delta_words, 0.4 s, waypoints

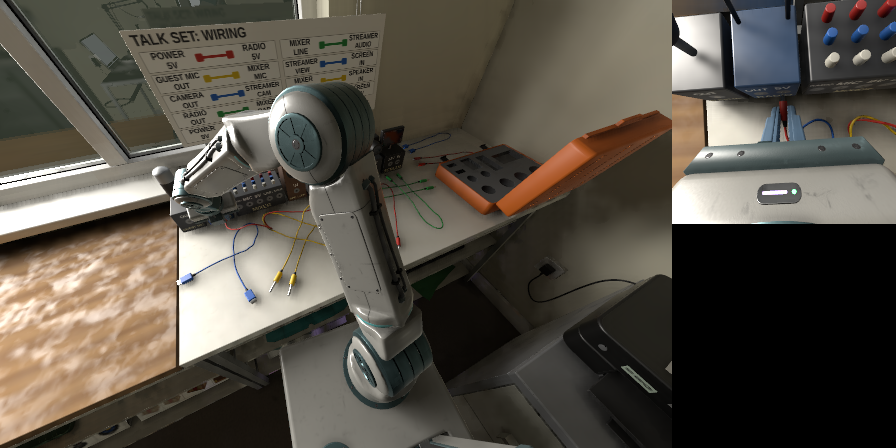R -341 498 462, -21 87 44, 90 0 43, 10. Base. Camera 547, 0 75 66, 100 0 0

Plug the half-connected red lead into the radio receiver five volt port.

R left 1 away 5 cw 1 close 10 B500500500
